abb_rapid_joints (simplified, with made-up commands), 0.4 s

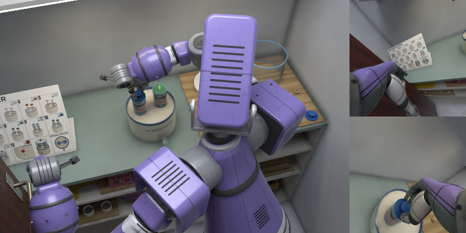R joints 112 14 -104 80 69 -102 129, 551 -86 236, 0 0 -100, 43 -90 0, 34, tips 14 22 124, 24 71 125, 6 72 125, -10 40 66. L joints 21 60 24 127 63 -96 21, 392 376 312, 0 0 -100, -100 0 0, 96, tips 15 12 123, 21 -106 124, 4 -106 125, -13 -107 122. Torso joints 497. Base. Camera -299 445 1307, 48 -40 -78, -67 -74 -3
T_ROB_R: MoveAbsJ [111.6,14.0,-104.4,80.2,68.6,-102.0,129.2], v10, fine, tool0;
T_ROB_R: g_MoveTo 34.0;
T_ROB_R: Set_thumb [14.4,22.2,123.9];
T_ROB_R: Set_index [23.8,70.8,125.0];
T_ROB_R: Set_middle [6.5,71.7,125.4];
T_ROB_R: Set_ring [-9.9,40.4,65.7];
T_ROB_L: MoveAbsJ [21.1,60.2,24.4,126.8,63.2,-95.7,20.9], v10, fine, tool0;
T_ROB_L: g_MoveTo 96.0;
T_ROB_L: Set_thumb [15.0,12.0,123.1];
T_ROB_L: Set_index [21.1,-105.6,124.2];
T_ROB_L: Set_middle [4.0,-106.2,125.3];
T_ROB_L: Set_ring [-12.6,-106.9,121.5];
Set_torso [497.2];
Set_base [0.0,0.0,0.0];

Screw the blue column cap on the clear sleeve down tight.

T_ROB_R: MoveAbsJ [112.0,16.9,-105.0,85.4,65.5,-98.3,124.2], v60, fine, tool0;
T_ROB_R: g_MoveTo 12.2;
T_ROB_R: Set_thumb [15.7,33.4,122.1];
T_ROB_R: Set_index [23.4,65.8,124.3];
T_ROB_R: Set_middle [6.0,65.5,123.5];
T_ROB_R: Set_ring [-9.9,40.2,64.8];
T_ROB_L: MoveAbsJ [21.2,60.2,24.3,126.8,63.2,-95.7,20.9], v10, fine, tool0;
